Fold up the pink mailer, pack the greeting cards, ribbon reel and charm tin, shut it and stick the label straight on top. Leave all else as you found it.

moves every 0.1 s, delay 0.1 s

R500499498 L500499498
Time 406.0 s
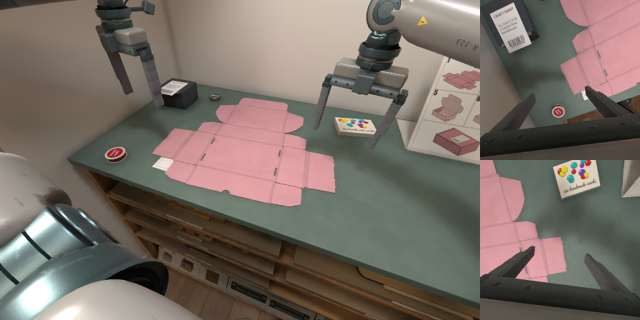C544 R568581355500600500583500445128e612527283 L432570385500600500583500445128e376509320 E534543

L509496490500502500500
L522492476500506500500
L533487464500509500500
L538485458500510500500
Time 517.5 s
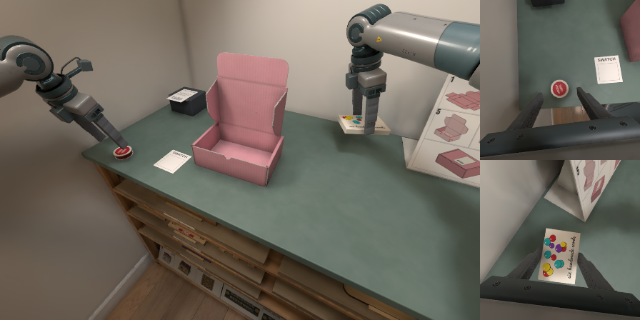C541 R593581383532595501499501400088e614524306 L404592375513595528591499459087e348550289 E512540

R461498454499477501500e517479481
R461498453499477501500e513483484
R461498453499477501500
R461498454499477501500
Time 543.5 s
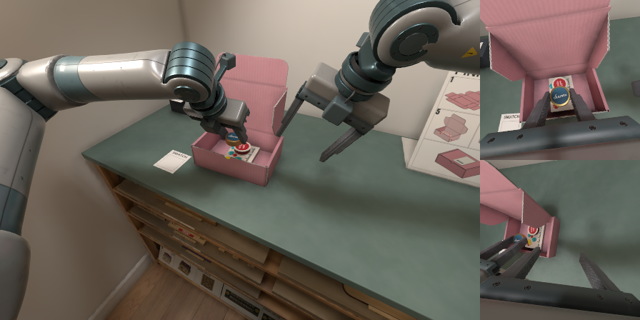C541 R536571343480591537586534462102e630521293 L498582367523581554592500460049e399538338 E512540

L500517499
L500534498
L500540498
L499534498
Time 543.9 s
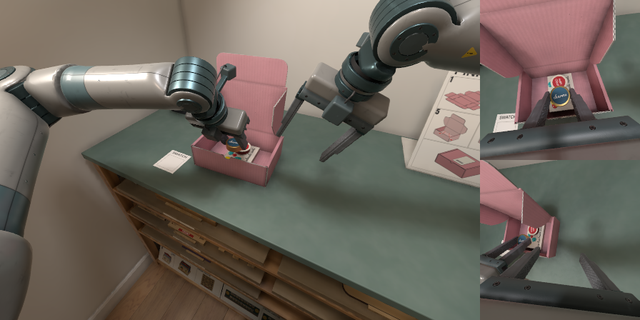C541 R536571343480591537586534462102e630521293 L498590367523581554592500460049e399544339 E512540

L500523498
L500516498
L500512499
L500509499
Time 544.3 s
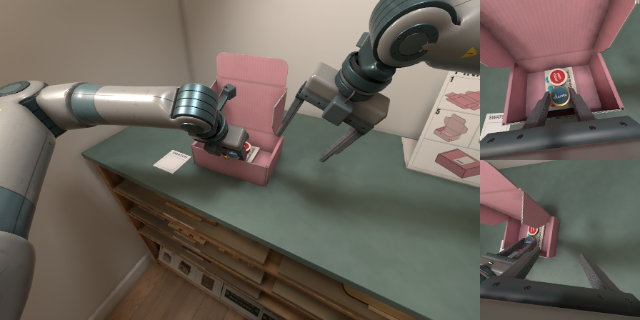C541 R536571343480591537586534462102e630521293 L498598367523581554592500460049e398548339 E512540

L500505499
L500502499500500500513
hold
hold
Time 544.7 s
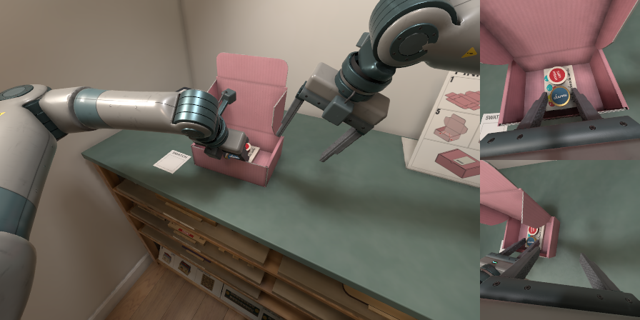C541 R536571343480591537586534462102e630521293 L498599367523581554592500460062e398550339 E512540

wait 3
R513507512500498502460 L497485494e499488498
R525515525500495504460 L494470491e496480496
R532519536499491508460 L491459493e492473493
R532518539498488512460 L489456499
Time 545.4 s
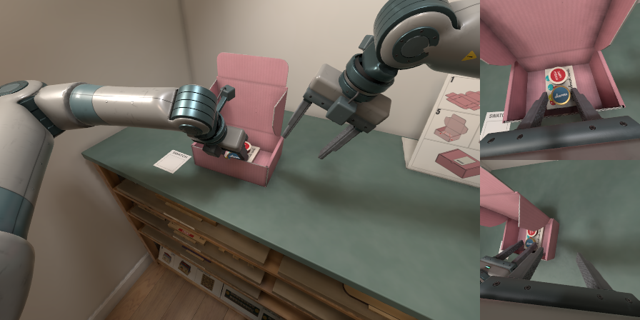C541 R541574349476590536586537465060e636529291 L497593365524581554592500460062e397544338 E512540

R528515542498485514460 L487456505
R525513544498484516469 L486457508500501501518
R523512545498484516500 L491460506500506504500
R521512545498484516500 L496462503500513507500
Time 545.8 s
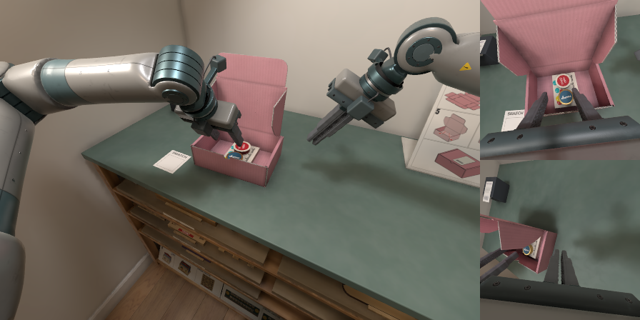C540 R550579363456586526584550478000e640544290 L492579367523581553591501459081e393536335 E512540

R512515544498484516500 L500464500500518509500
R500519542498484516500 L501465499500520509500
R483523535498484516500 L501465498499520510500
R468525526498484515500 L501465498499520510500
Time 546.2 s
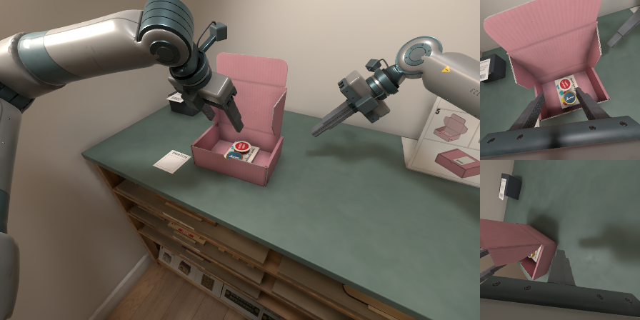C541 R554585379436576512576565491000e633556298 L492567367525584548580509441080e393530333 E512540

R457524518498486513500e458527532 L502465498499520510500e509480499
R452522513499489511500 L502465498500520510500e510480499
R454517509 L503465498500520510500e513481500
R460513507500497503500 L504465499500520510500e515482501
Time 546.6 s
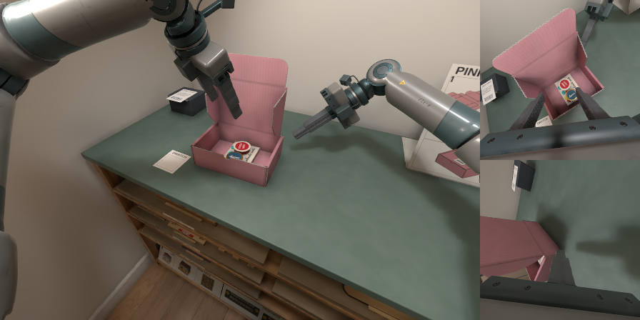C541 R540593385424565499565576501000e619564308 L493555367526587541562517424080e396523332 E512540

R470507505 L506466501500520510500
R478504503 L507466504500520510500
R485502501 L509468507500520510500
R489501500 L511470509499520510500
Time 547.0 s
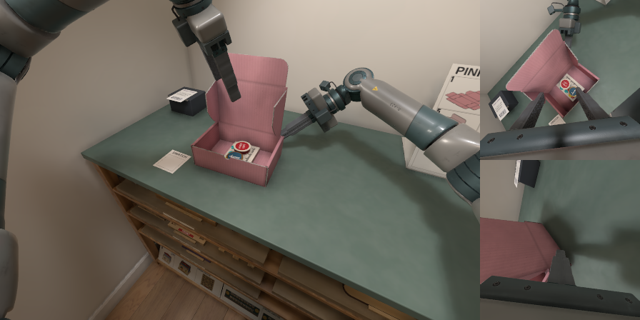C541 R530596387423564497564577502000e614565311 L495543368524591534540523411080e403516333 E512540

R493500500 L514471511499520510500
L515473514500520510500
L517476516500520510500
L518479519501520510500e538480501
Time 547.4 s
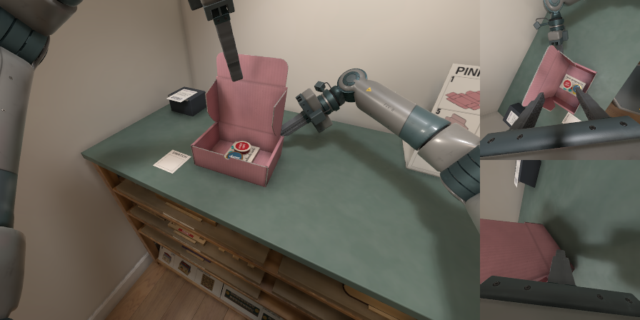C541 R527597387423564498564577502000e613566311 L499534373521594527514525404080e415511335 E512540

L519481520501520510500e540475498
L519482521501520510500e541473495
L520483521500520510500e545475494
L520484523500520510500e550481495
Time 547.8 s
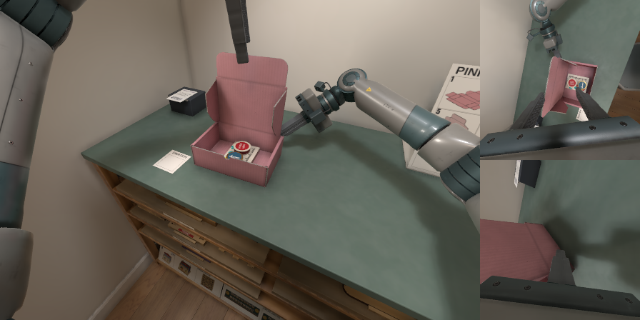C541 R527597387423564498564577502000e613566311 L506528380515596522488524404080e429502334 E512540

L521486524500519509500
L522489526501518508500
L523501531501512506500
L523514534
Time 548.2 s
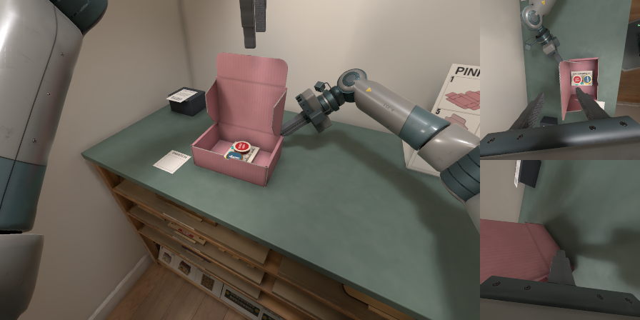C541 R527597387423564498564577502000e613566311 L513524389510598518464521409080e447498333 E512540

L516516526
L508511514
L502503504
hold
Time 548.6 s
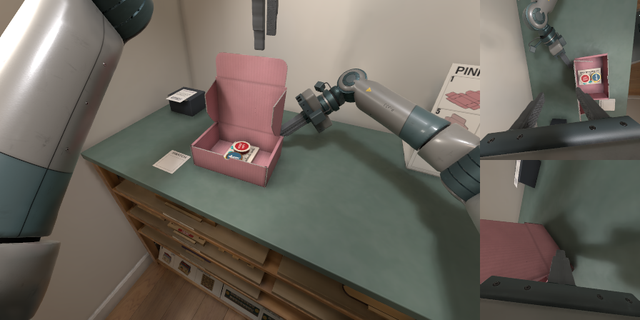C541 R527597387423564498564577502000e613566311 L518528397508598518461520410080e456501334 E512540

L499499499
hold
hold
hold
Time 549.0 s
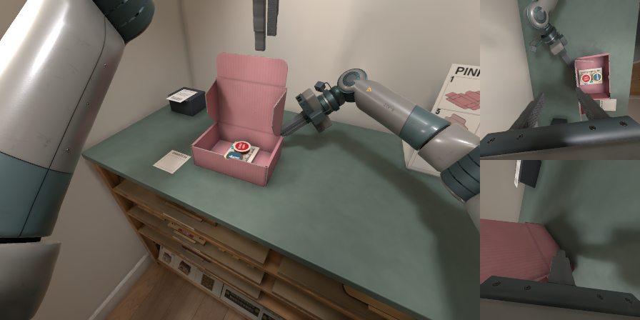C541 R527597387423564498564577502000e613566311 L518528397508598519461521410080e456501334 E512540

R497499499 L498499499
L498499499
hold
R499500500 L498500499
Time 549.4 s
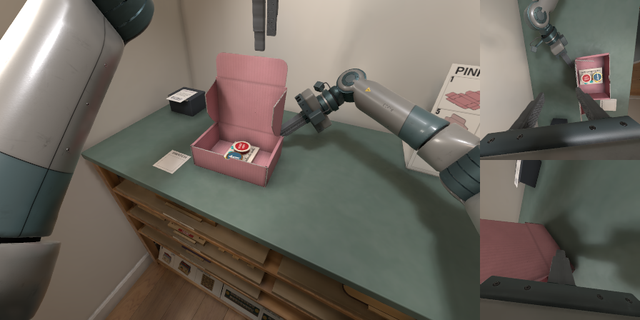C541 R527597387423564498564577502000e612566311 L518528397508598519461521410080e456501334 E512540

hold
hold
hold
R499498497 L501504499
R499498495 L501508499500501500500
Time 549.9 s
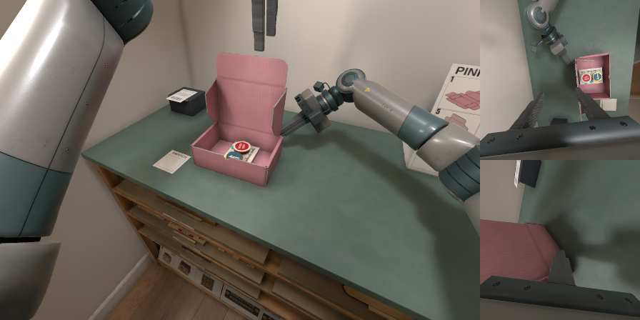C541 R527597388423564498564577502000e612566312 L518528397508598519461521410080e455501334 E512540

R499498494 L501511499
R499499494 L500511498
L496508491
L492505483e480502502
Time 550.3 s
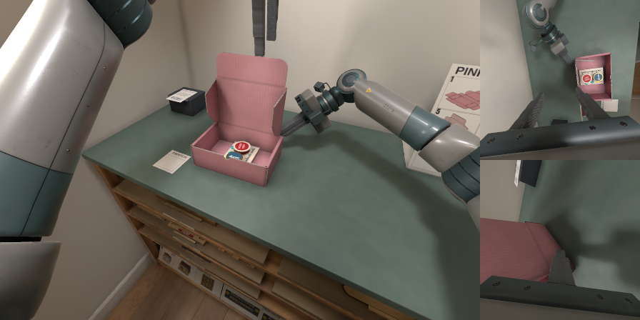C541 R527597386423564498564577502000e614566311 L518531397508598519460521411080e453503335 E512540

L489506477e472501502
L488507475
L490508479
L493510486
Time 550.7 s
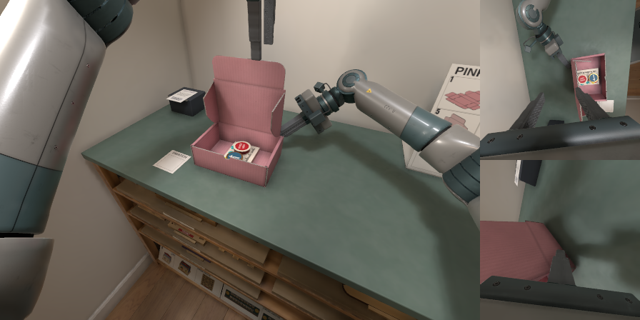C540 R527596386423564498564577502000e614566311 L515532390508598519461521410080e443503336 E512540

L496510490
L496511492
L496511490
L495512488
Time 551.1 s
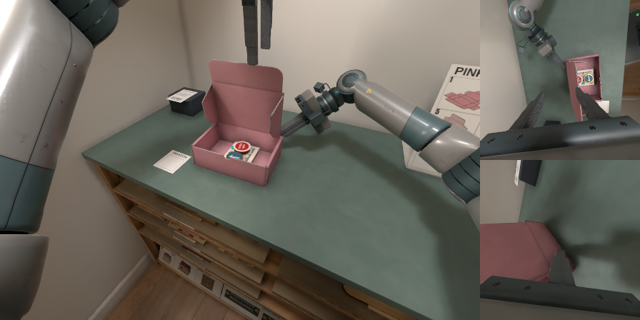C540 R527597386423564498564577502000e614566311 L513534386508598518460520410080e440503336 E512540

L494517486
L493522485
L493529485
L494534486
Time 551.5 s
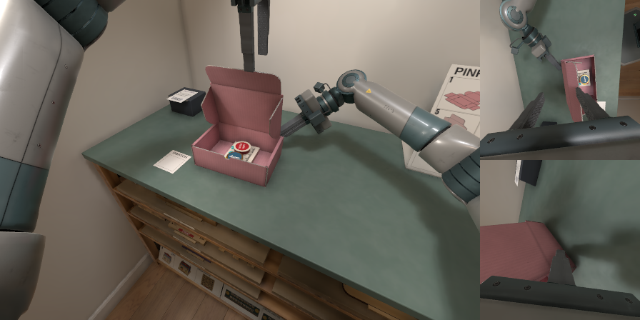C540 R527596386423564498564577502000e614566312 L511538381508598518460519410081e434506338 E512540

L494537486497500501500e486517507
L493535485492500504491e496516507
L494534487490500504500e502516508
L495532489492500504483
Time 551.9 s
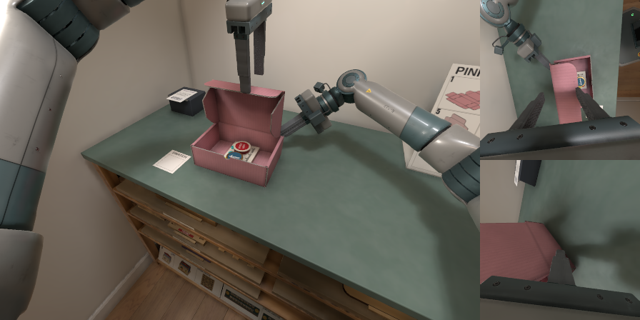C541 R527596386423564498564577502000e614566311 L509549376506599512460514409071e430511339 E512540

L494529487498500501500
L492526482503500499490
L490524478507501497500
L490525477508501496500
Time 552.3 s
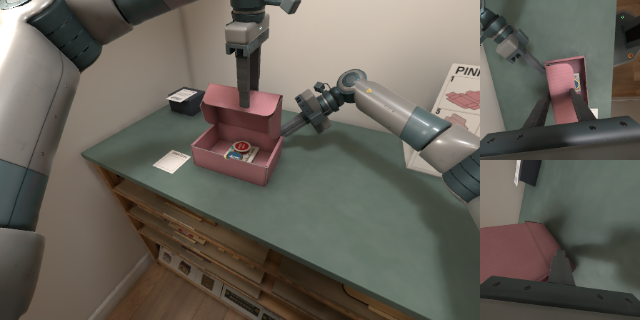C541 R527597386423564498564577502000e614566311 L507559371504599511460512409050e424515339 E512540

L491527480508500496500
L493529484509500496500
L495530488508500497503
L496530490506500497506e484514500
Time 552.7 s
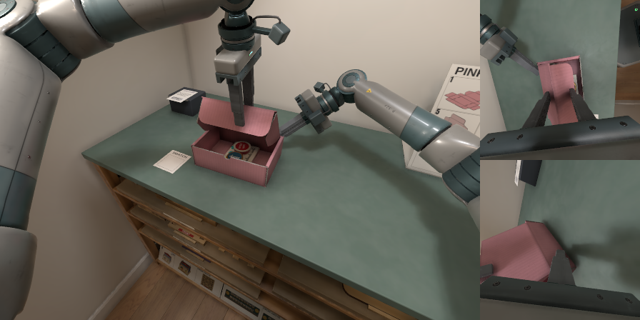C540 R527596386423564498564577502000e614566311 L504567365509597521461523411053e415520339 E512540

L497527493504500498500
L498524496503500498503
L499523498502500499500
L500520499
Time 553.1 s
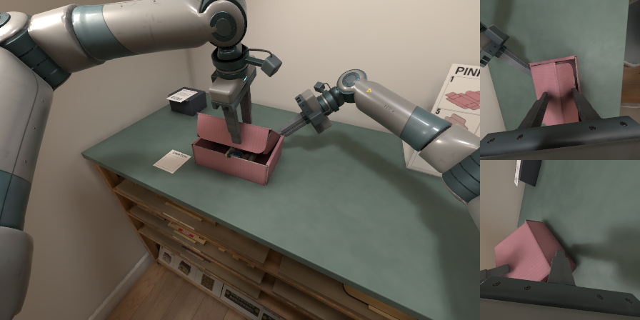C541 R527596386423564498564577502000e614566311 L503576363512596526461529412061e411523339 E512540

L499517498500500501500
L499514498498500501503
L499512498496500502500
L500509498495500502500
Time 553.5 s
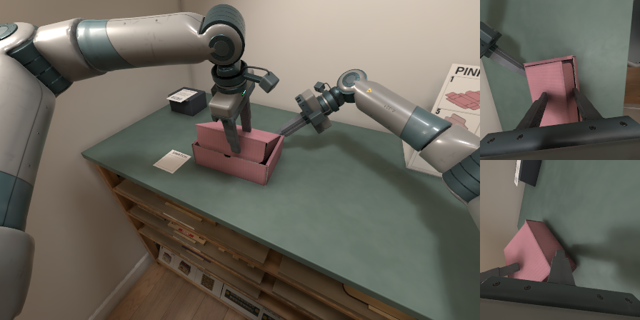C541 R527596386423564498564577502000e614566311 L503581362512596526461529412065e411526340 E512540

L500507499
L500506499497500501517
L499504496494500503500
L497501492490500505500
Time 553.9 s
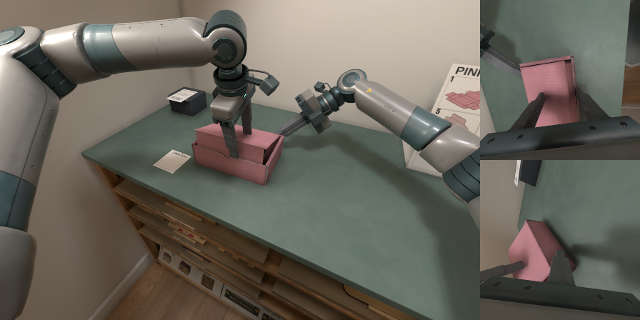C541 R527596386423564498564577502000e614566311 L502584362510597522461524411082e412527340 E512540

L496501491487500506500
L497503492488500505500
L498506495492500504500
L499509497
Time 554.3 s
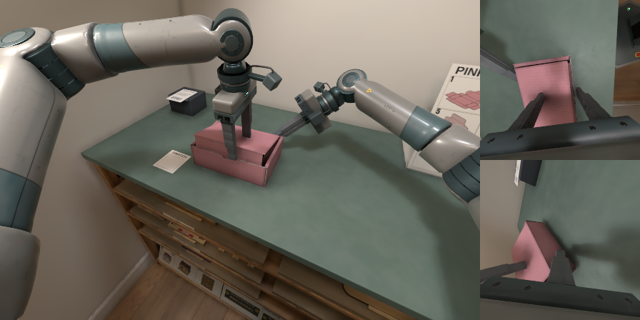C541 R526596386423564498564577502000e614566311 L501585359504599509460510409083e415527342 E512540

L499511498498500501500
L500511498
L500510499
L500508499
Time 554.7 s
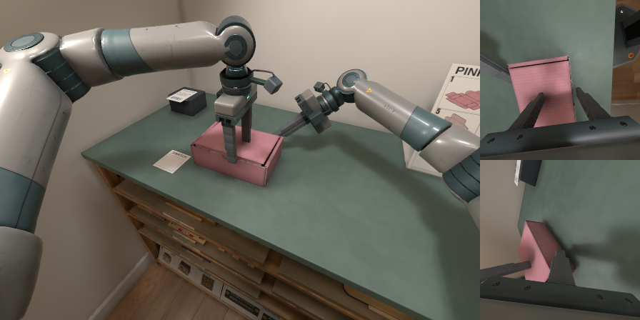C541 R527596386423564498564577502000e614566311 L501588359503600507460508409082e416530342 E512540

L500505499500500500503e502502501
L500504499500500500503e501499500
Le502501501
L500503499
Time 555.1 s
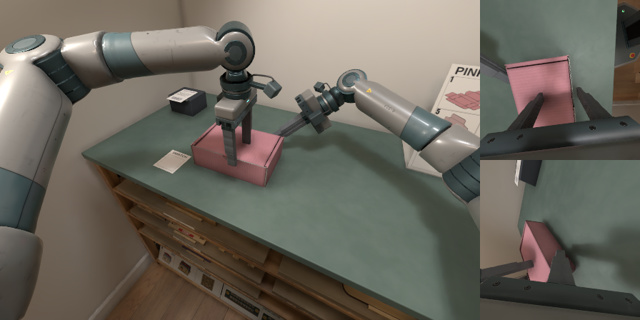C540 R527596386423564498564577502000e614566311 L501589359504600508460509409085e415529342 E512540

hold
hold
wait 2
R509489504500502499500 L500481499
R518479507499503496500 L498462502
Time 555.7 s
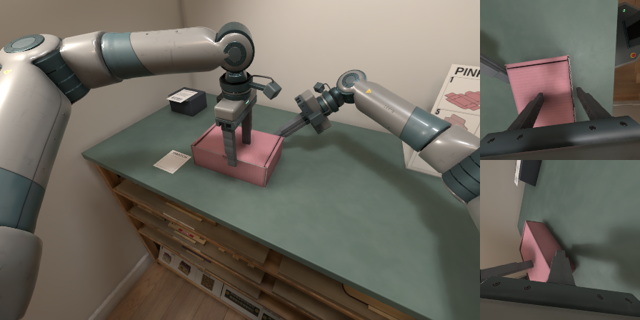C541 R527596386423564498564577502000e614566311 L501589359503600508460508409085e415529342 E512540

R519473506497507492500 L486458513501500500500
R513474501496509488500 L472470524504500500500
R507477498495511485500 L461483534508499499500e471497489
R504478497495512484532 L458488539511499499500
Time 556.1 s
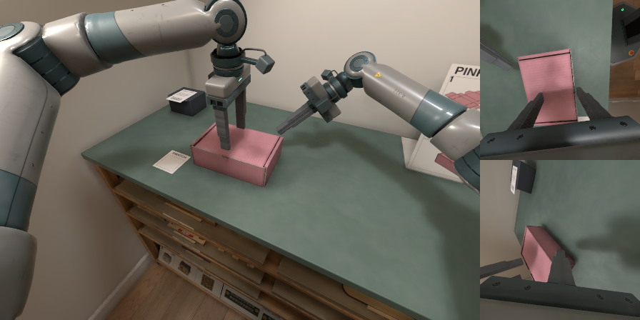C541 R532588388432573502573568492000e614555311 L494577366504599511460512409085e410525339 E512540

R504478497495512484500 L458489539512499499500
R504478496495512484500 L459489538513499499460
R505478496494512484500 L459489538514498499460
R504478496494512484500 L459489539514498499468
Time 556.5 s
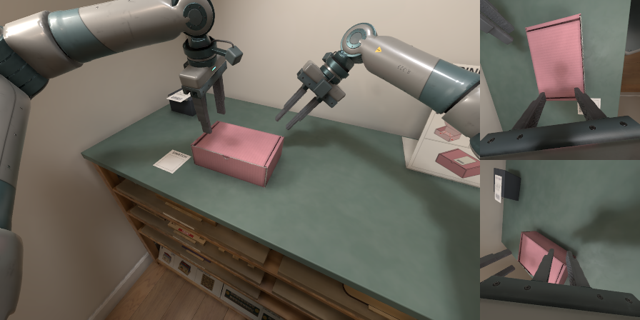C541 R534580387447585506582553477032e612542312 L480574380505597526461525411045e398526334 E512540

R505478496494512484500 L459489539514498499500e470506486
R504479496495511485500 L459490539514499499500e472507486
R504484497497508489500 L459490538514499499500e472508485
R502492497 L459489538514499498500e473510485
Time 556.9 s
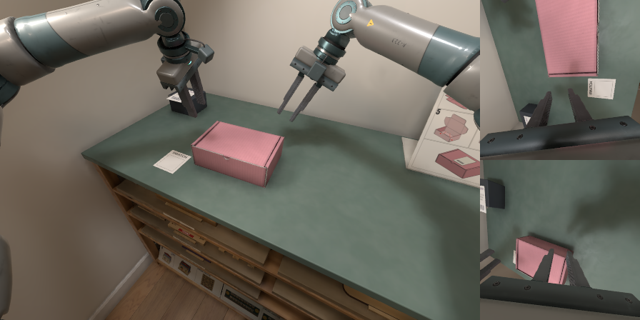C541 R535574386463593506586536463032e606531313 L466571394506591541463540416042e388528329 E512540

R502497498 L460488539514499498500
L460489539514499499500
L460489539514498499500
L459490538514498499500
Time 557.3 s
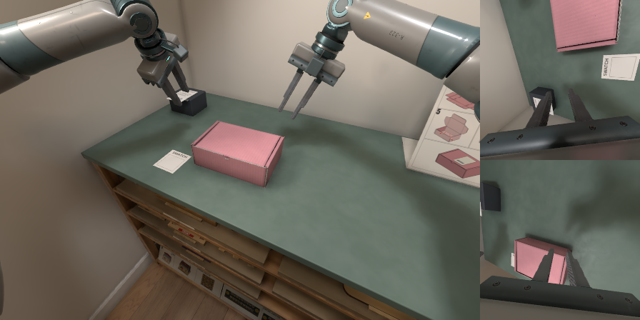C541 R536573386465594506586534462032e605530313 L452567407507584555465553423042e379532324 E512540

L460492539514498499500
L463497541514499499500
L469508542514499499500e488518494
L477520542513499499500e493519498
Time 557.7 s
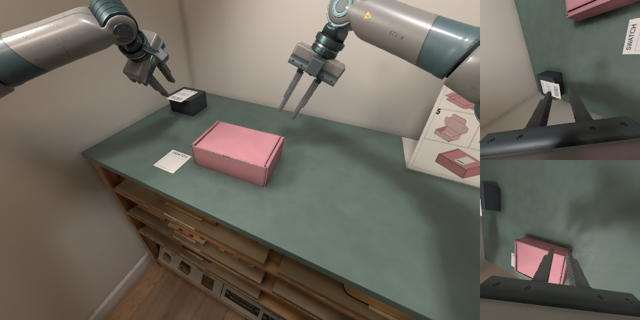C541 R536573386465594506586534462032e605530313 L439566422507574567467565432042e373537320 E512540

L486533540509499499500
L494539535
L499530523
L502516511
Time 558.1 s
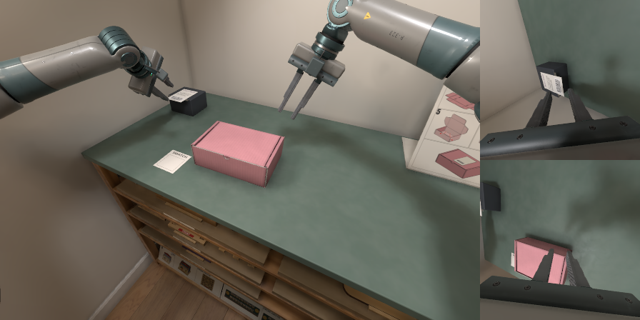C541 R536573386465594506586534462032e605530312 L435578434507569572469570436042e374543322 E512540

hold
hold
hold
hold
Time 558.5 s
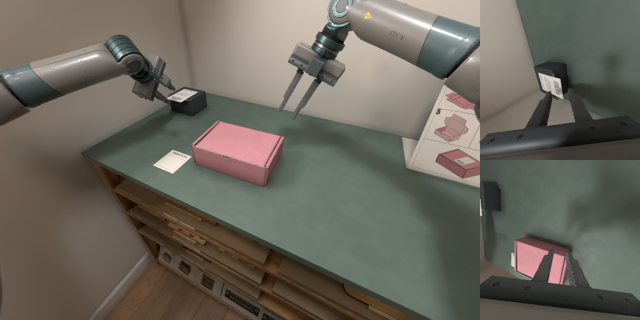C541 R536573386465594506586534462032e605530313 L435580435507568573469571437042e374544322 E512540

hold
hold
R501499498 L502497498
hold
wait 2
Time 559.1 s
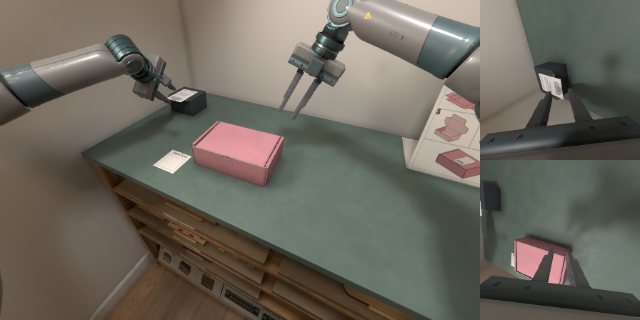C541 R536573386465594506586534462032e605530313 L435579435507568573469571437042e374544322 E512540

hold
L502506509
L502514519
L502518522
R501500499 L502516518
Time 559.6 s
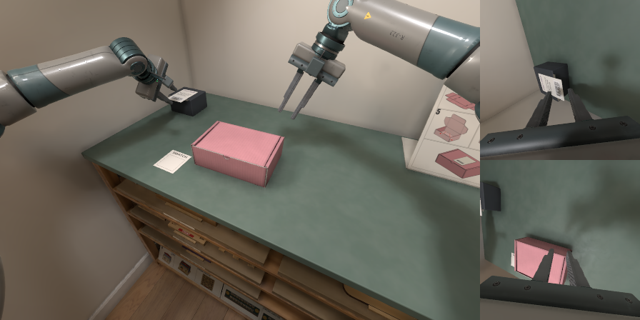C541 R536573386465594506586534462032e605530313 L436583440507569572469571437042e377545325 E512540

L502510512
L502506508
L502505506
L501505505
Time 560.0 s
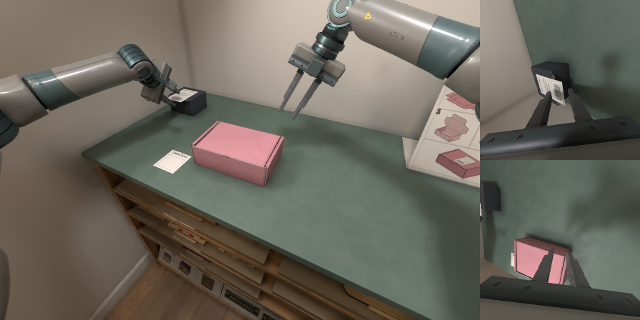C541 R536573386465594506586534462032e605530312 L436587444507568573469571437042e379547327 E512540

hold
hold
hold
L501498499501500500460
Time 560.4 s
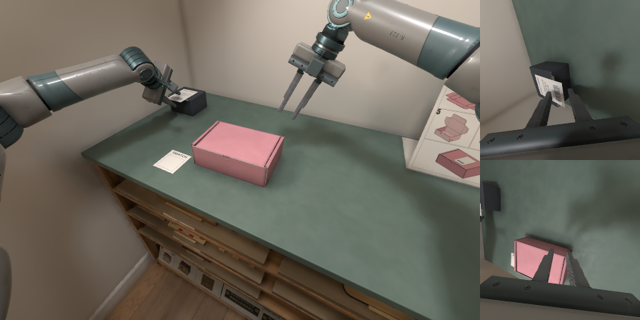C541 R536573386465594506586534462032e605530312 L436588445507568573469571437042e380548327 E512540

L501498499501500500460
L501499499500500500478
hold
hold
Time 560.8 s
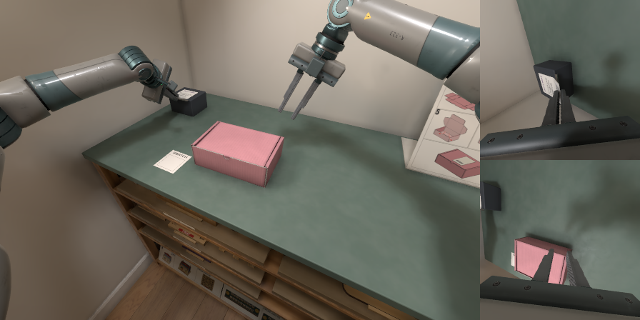C540 R536573386465594506586534462032e605530313 L436585446508566574469573438005e379548328 E512540

hold
hold
hold
L501508499
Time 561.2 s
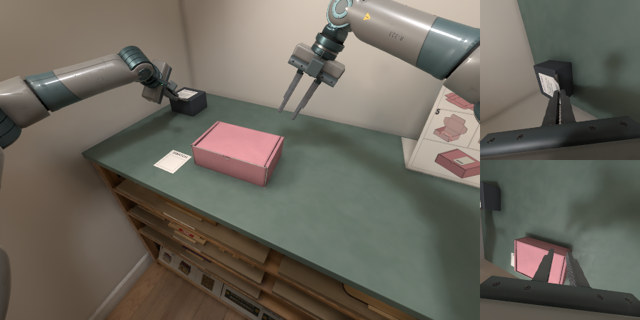C540 R536573386465594506586534462032e605530313 L436585446508566575470573439005e379548328 E512540

L501503499
L501496498
L500489496
L498482493e502488500
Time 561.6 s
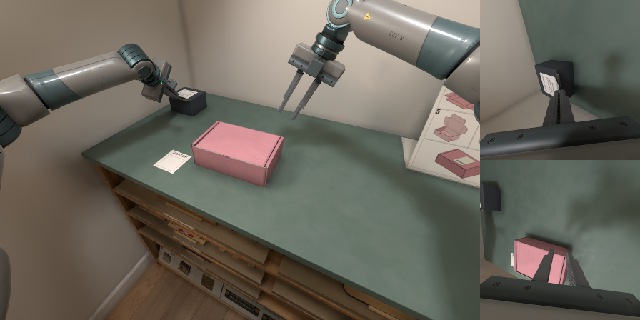C541 R536574386465594506586534462032e605530312 L436583446508566574470573438001e380547327 E512540

L496472487e499484497
L496460481
L511460474
L528468466
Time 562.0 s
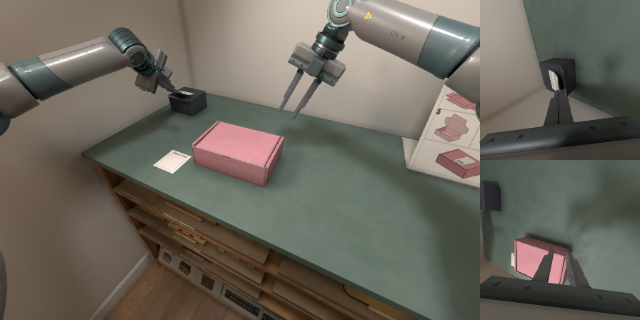C541 R536573386465594506586534462032e606530313 L436573441508568573469571437000e378541325 E512540

L540473460499500501500
L544474457
L545473455499499501500e513479505
L545475454
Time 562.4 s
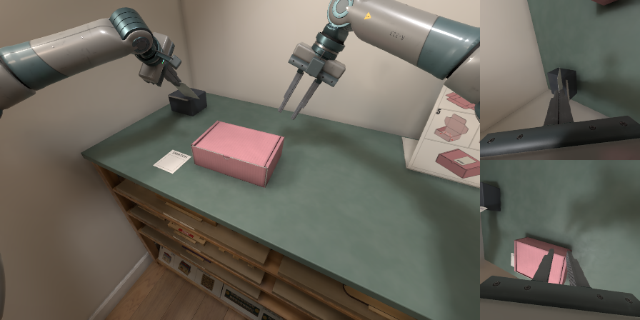C541 R536573386465594506586534462032e605530312 L449564427507568573468571437000e380536325 E512540

L545478454498499500500
R501499499 L546483454
L547488453498500501500
L548492452
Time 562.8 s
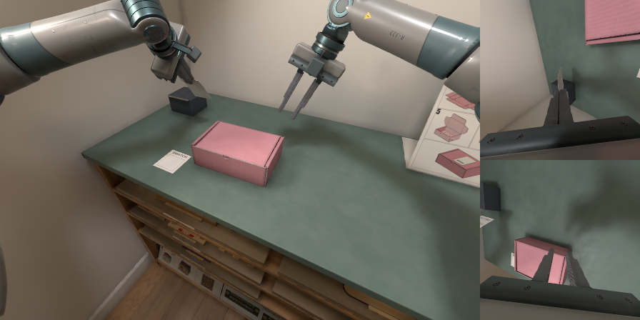C541 R536573386465594506586534462032e605530313 L465558411506569572469570435000e385529328 E512540

L548497452499500501500e530483513
L548500452499499500500
L548502452499499500500
L548502452498499500500
